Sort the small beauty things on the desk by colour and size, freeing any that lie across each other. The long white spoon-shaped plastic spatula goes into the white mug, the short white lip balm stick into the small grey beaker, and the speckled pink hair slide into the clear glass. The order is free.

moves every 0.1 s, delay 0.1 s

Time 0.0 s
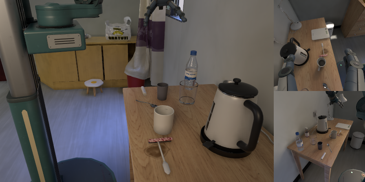C526 R526521428506566425400506498106t500437622i510562623m490562623e477449474

R499500499
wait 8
R499500498t500501500i500499500m500499500
R499503496502501498500t500509500i500491500m500491500
R498508494505502495500t500512500i500488500m500488500
R496515491509505490500t500511499i500489499m500489499
R495522488512507486500t500508499i500490499m500490499
R494528486515509484500t500506500i500489496m500489496
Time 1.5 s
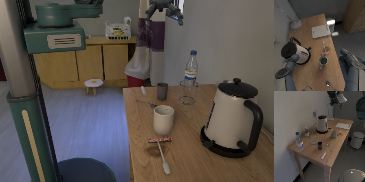C526 R525525426508571430401514503088t500448623i510551623m490551623e476449472

R494532485517510484500t500506500i500488492m500488492
R494533485517511484500t500506498i500486487m500486487
R495533485517512485500t500507495i500488489m500488489
R494533486517513487500t500508492i500490494m500490494
R494533486517514488500t500509489i500490498m500490498
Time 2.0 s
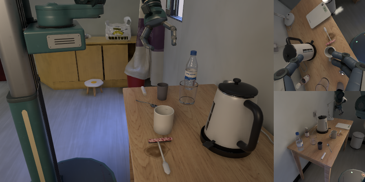C526 R523543419520585451412538530058t500458620i510530611m490530611e479450462

R494533487517514489500t500511490i500494499m500494499
R494534487517514491500t500509494i500495500m500495500
R494533487516515492500t500507498
R494533486515515493500t500506500
R495533486515515494500t500507500
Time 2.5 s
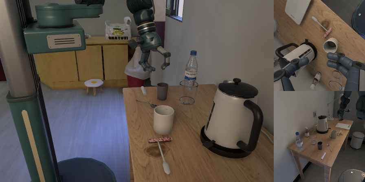C526 R520562412527593473433538564034t500473608i510521609m490521609e484460447

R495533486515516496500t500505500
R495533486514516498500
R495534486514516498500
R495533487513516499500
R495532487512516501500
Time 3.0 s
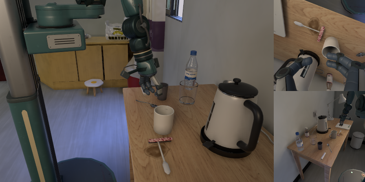C526 R518579406528596489456522587027t500479608i510520610m490520610e489474427

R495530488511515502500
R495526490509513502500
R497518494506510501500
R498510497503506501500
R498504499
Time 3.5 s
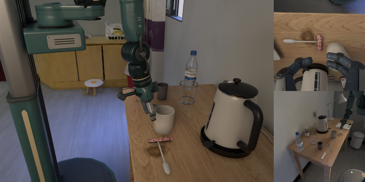C526 R516597399524597503484501599027t500479608i510520610m490520610e493486410

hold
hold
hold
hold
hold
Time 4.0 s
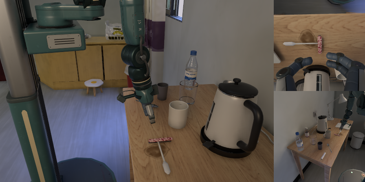C526 R516598399524597503486500599027t500479608i510520610m490520610e493487409

R499499501
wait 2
R500506501
R501516501
R503528502500501501500
R504536502500502502500
R504538502500501502500
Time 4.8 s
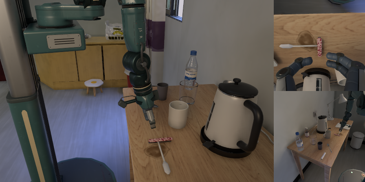C526 R517605399523597503486500599027t500479608i510520610m490520610e495494409

R503536502
R502529501
R501520501
R500512500
R499506500
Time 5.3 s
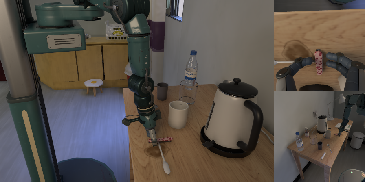C526 R519623400521598503487500599027t500479608i510520610m490520610e498511409

R499502500
hold
R499500500500500501500
Rt500503500i500496501m500495500
hold
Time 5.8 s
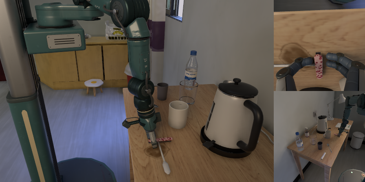C526 R519624400521598503487500599027t500479608i510520609m490520610e498513409

R499500500t500503500i500495501m500494500
Rt500503500i500495501m500494500
Rt500503500i500495501m500494500
Rt500503500i500495501m500494500
Rt500501499i500495500m500499499
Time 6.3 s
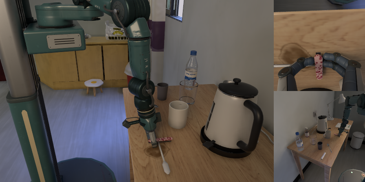C526 R519625400520598503487500599016t500483609i510514609m490512610e498513409

Rt500499499i500498500m500500499
Rt500502498m500497498
Rt500505497i500499499m500495498
R500499500499500499500t500506497i500498499m500495498
R500497500497500499500i500497499
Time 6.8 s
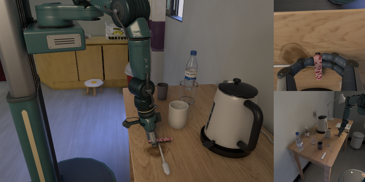C526 R519625400520598503487500599013t500484608i510511608m490510609e498513409

R500493501494500499500t500506498i500496499m500495498
R500490501489500498500t500504499i500497499m500496499
R499489501485500498500
R497488501486500498500
R497487500489500499500t500505498m500495498
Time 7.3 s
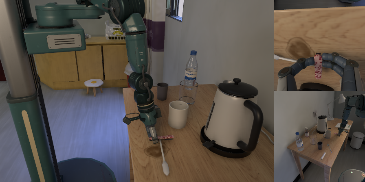C526 R519621400523597488487515598012t500484608i510511609m490510610e494512423

R498487499493501500500t500504499m500496498
R500488499
R500493499500500500500t500504498
hold
hold
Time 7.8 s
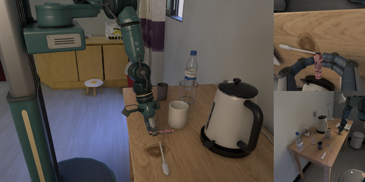C526 R519615400524594477488526596012t500484609i510511609m490510610e489510433

hold
R500496502501503498500
R501491504503507496500
R504484507506512493500
R507478511509517490500
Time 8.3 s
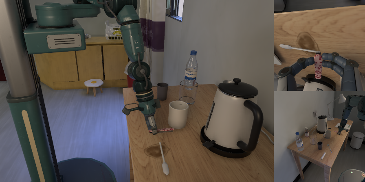C526 R519614400525594478491525596012t500484608i510511609m490510610e489508433

R511475517511521488500
R513475522513523487500
R515478525515524487500
R517480526516523488500
R518482527517523489500t500505498i500496498m500495498
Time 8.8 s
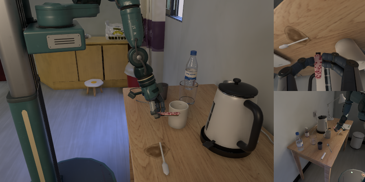C526 R526601411539591486535500594012t500484608i510511609m490510610e490496436

R518484527518523489500t500504498m500496498
R518485528519523489500i500497498
R518486529520522490500
R518488529520521491500
R518488529521521492500
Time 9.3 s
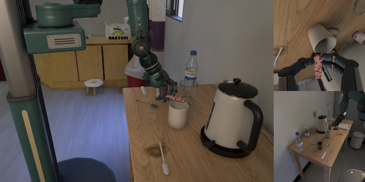C526 R536592425551586495565465567012t500484609i510511608m490510610e495488440

R519489529522521493500
R519489529522520493500i500496498m500495497
R519490530523520494500t500505497
R519491530524519495500
R519492530525518495500
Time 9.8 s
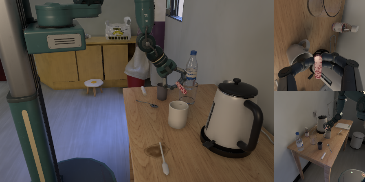C526 R548586444564577506576436512012t500484608i510511608m490510609e501486447

R519492529525518496500t500505498
R519492530525518497500
R520493530526517497500
R520493530527516498500
R519494530527516499500
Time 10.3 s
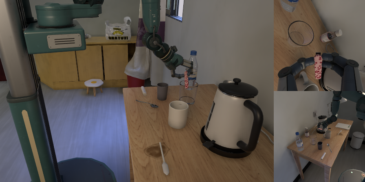C526 R560581461573566517566439456012t500484608i510511608m490510609e507487456

R519495530527515500500
R519496529527514500500
R518498526526512500500
R515499523523510501500
R510500516516507501500t500504498m500496498
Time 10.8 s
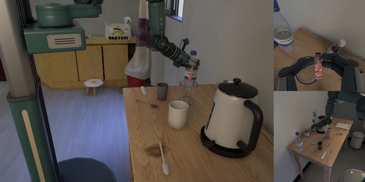C526 R571579478579555527548472417012t500484608i510511608m490510609e512492465

R506500509510504500500i500497499
R502500504505502500500
hold
R499499499
hold
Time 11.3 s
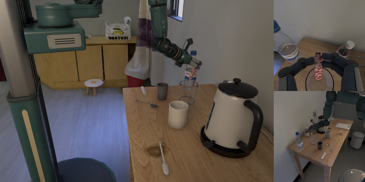C526 R575579483581551530541488410012t500484608i510511608m490510609e513495468

hold
hold
R499500498
R499500497
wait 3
R498505498501500499500
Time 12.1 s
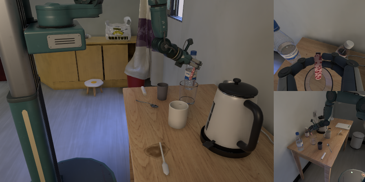C526 R575579483581551530541488410012t500484608i510511608m490510609e513495467

R497512497501500498500
R495522496501500498500
R494529495501500498500
R494529495
R495525496
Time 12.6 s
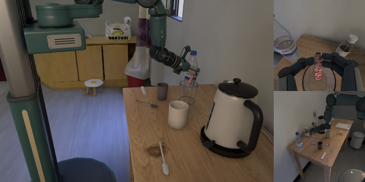C526 R573589481582548531541488410012t500484608i510511608m490510609e514505465

R496517497
R497510498
hold
R499500499
hold
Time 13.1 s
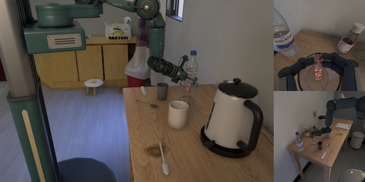C526 R572597480582548531541488410012t500484608i510511608m490510609e514514464

hold
Rt500502499i500498499m500498499
Rt500499500i500499500m500499500
Rt500499500i500502500m500501500
Rt500498500i500503500m500503500
Rt500497500i500505500m500504500
Rt500497500m500504500
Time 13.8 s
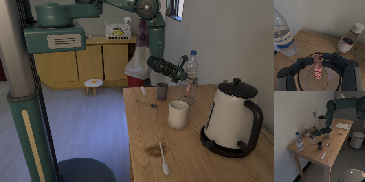C526 R571597480582548531541488410015t500482609i510512609m490511610e514514464

Rt500499499i500503500m500505499
Rt500501499
Rm500502500
Rt500501500
R497498500498499500500
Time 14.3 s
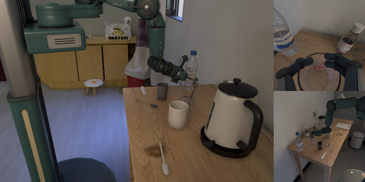C526 R571597480582548531541488410022t500481608i510516609m490517609e514514464

R494496501495499501500
R487493505490498502500
R478490511482496504500
R469491516476494506500t500496500i500506500m500505499
R463495520473492508500m500505499
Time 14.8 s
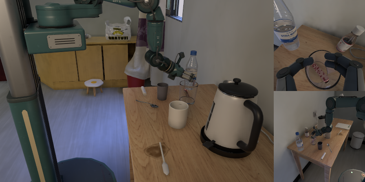C526 R567595482580553527544478413021t500481608i510517609m490517609e513506469

R461498522471490509500m500504500
R462501523471490511500
R464504523472490513500
R465506523473490514500
R467506521475490515500
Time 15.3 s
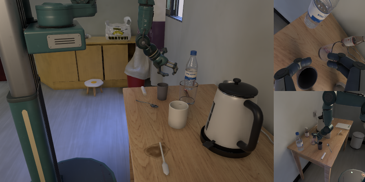C526 R545595495564577503566448446031t500477608i510522609m490522609e506494492

R469507519477490515500
R473507517480491515500
R477507515482492514500
R480506512485493513500
R481506510487494512500
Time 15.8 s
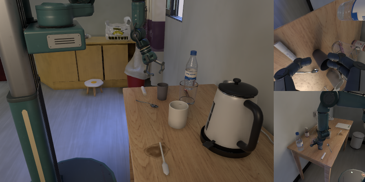C526 R529599505542588478587454482031t500477608i510523609m490522609e497493513

R482507509487494512500
R483508508488494512500
R482509508488494513500
R482510509488494515500
R482512508488494516500
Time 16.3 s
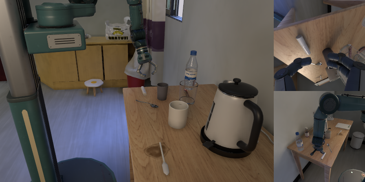C526 R521603511528589463595470500031t500477608i510523609m490522609e493498523

R484513506489494515500
R488512504492495513500
R492508501495497509500
R496504499497499505500
R498501499
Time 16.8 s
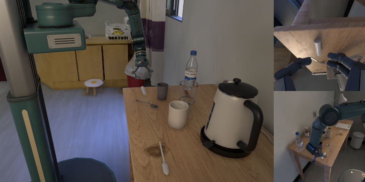C526 R513610515509585447599497513031t500477608i510523609m490522609e489510527

R499500499
hold
hold
R500504496
R500510493
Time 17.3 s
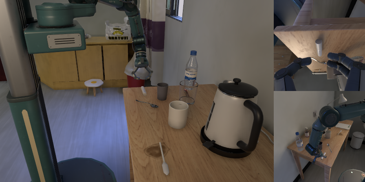C526 R512611515507584446599500514031t500477608i510523609m490522609e489512527

R501516491
R502521490
R501520491
R500516494
R500511496
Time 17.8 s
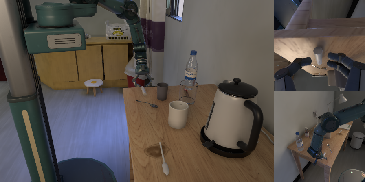C526 R513620511507584446599501513031t500477608i510523609m490522609e490521524

R500507498
hold
Ri500500501
Rt500505500i500497501m500496500
Rt500506500i500496501m500495500
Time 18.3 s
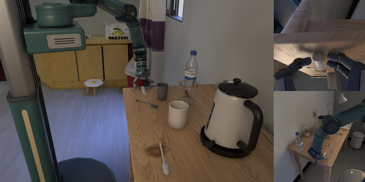C526 R513623510507584446599500514030t500477608i510522608m490522609e489525522

Rm500495500
R498500498i500496501m500495500
Rt500502500i500496501m500495500
Ri500496501m500495500
Rt500503500i500496501m500495500
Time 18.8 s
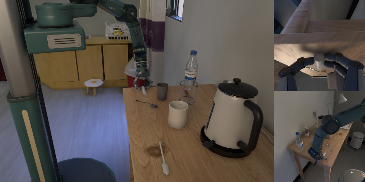C526 R513623510507584446599500514018t500483608i510517608m490514609e489525522

Rt500503500i500496501m500495500
Rt500498500i500496501m500500499
Rt500499500i500501501m500499499
Rt500502499i500500501m500498499
Rt500505498i500499500m500496499
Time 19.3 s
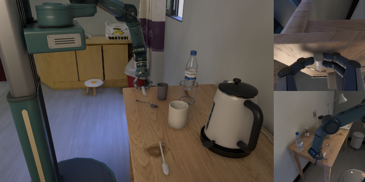C526 R513623510507584446599500514016t500483608i510514608m490512609e489524522

Rt500506497i500498499m500495498
R499496498
R499492498i500497499m500494497
R499487499
R499484499t500504499i500498500m500495498
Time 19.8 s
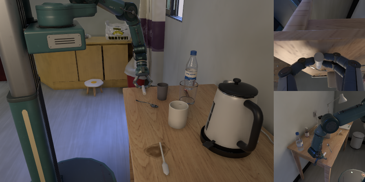C526 R513621510507584446599500514014t500485608i510514608m490512610e490523523

R499483499
R499485498
R499491498m500495497
hold
hold
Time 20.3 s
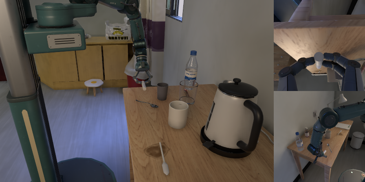C526 R513615510507584446599500514014t500485609i510514609m490512610e491515524

R500497499501501497500
R501495498502503495500
R501491496504506491500
R502488495506508487500
R503486494507510485500
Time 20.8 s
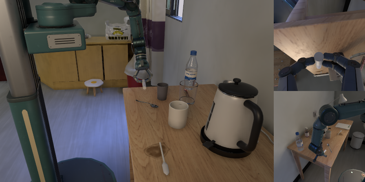C526 R514612509513585449599489507014t500485609i510514609m490512610e492511524

R505485493508511484500
R505486492509511485500
R505487492509511486500
R505487492509512486500
R506487492509512486500
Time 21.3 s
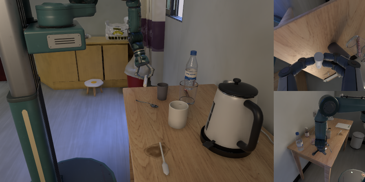C526 R517605506528587459591463484014t500485609i510514609m490512610e493500523

R507487491510512485500
R508486490511512485500
R508485490513513485500
R509485489514515485500
R511485488516516485500
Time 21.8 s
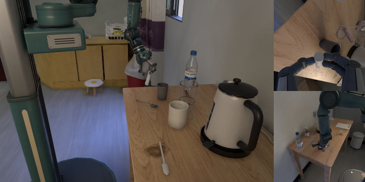C526 R522597502543585469571447454014t500485609i510514609m490512610e495492518

R512484486518517484500
R513483485519518484500
R514484485520518485500
R515484485521518486500t500503498i500498499e503493473
R515485484522518487500e500492470
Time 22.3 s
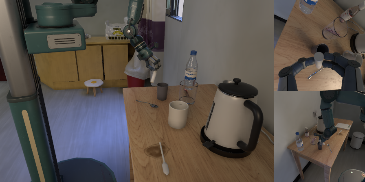C526 R529589495558579481535454418014t500485609i510514609m490512610e500487508

R515487483522518488500
R517490482522517490500
R516495483521516491500
R513500486519514493500
R508502491514510495500
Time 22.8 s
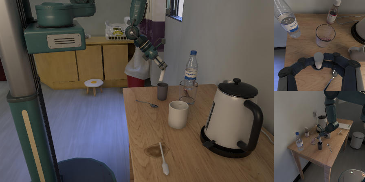C526 R538584486569572491498489401014t500484608i510514609m490512609e502485493

R504503495508506497500
R501502497
R499500498501501500500
R499500499501500500500
hold
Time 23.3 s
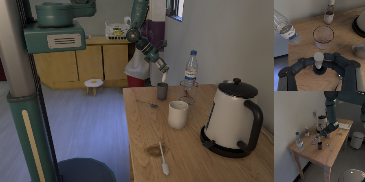C526 R540585485571570493490500400014t500485608i510514609m490512609e504487488

hold
R499505498
R498512498500500499500
R497520498
R496527499
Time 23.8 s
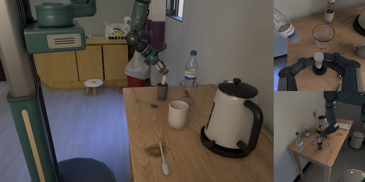C526 R540587485571570493491500400014t500485608i510514609m490512609e505491488

R497528499
R497524499
R498516500
R498509500
R499504499
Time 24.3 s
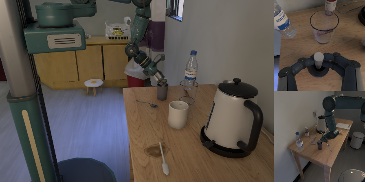C526 R539601485571570493491500400014t500485608i510514609m490512609e507504489

hold
hold
Rt500502499m500496498
R499499499t500501500i500499500m500499499
Rt500499500i500501500m500501500
Rt500498500i500502500m500502500
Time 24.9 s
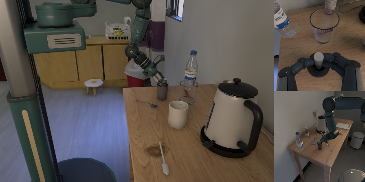C526 R539602485571570493491500400014t500484609i510514609m490512610e507506489

Rt500496500i500504500m500504500
Rt500495500i500505500m500505500
Rt500497500i500503500m500506500
Ri500502500
hold
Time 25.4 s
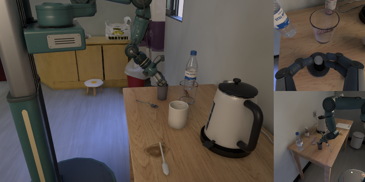C526 R539602485571570493491500400024t500479609i510518609m490518610e507506489

hold
R499499498499500500500t500501500
R498496494497498500500
R496493489494496501500
R494489477488493502500
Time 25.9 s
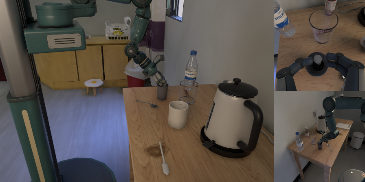C526 R538601484571570493492498400025t500480608i510519609m490519610e507505488

R492487466483490503500m500499499
R491488457479487506500t500502499i500498500m500498499
R492490451477485508500t500502500m500498500
R492493449477484511500t500502499i500499500m500498500
R492495448478484513500t500504498i500498499m500497499
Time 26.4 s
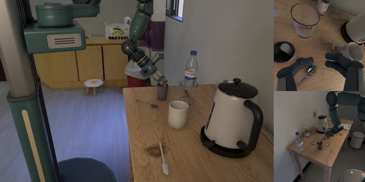C526 R534595462566573482517462409022t500482608i510518609m490518609e510499472

R493497448480484514500t500500499i500499500m500499500
R494499448482483516500t500501499i500498499m500498499
R494501448485481518500t500499502i500500501m500501501
R494503448487480520500
R495504449490480520500t500499501
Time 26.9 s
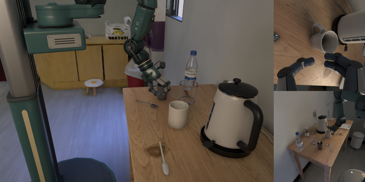C526 R530595433549583475558447438019t500483608i510516609m490516609e510492445

R495506450493479521500
R495508451496479521500
R496510454499479520500
R496511461502481517500
R496511468503484514500
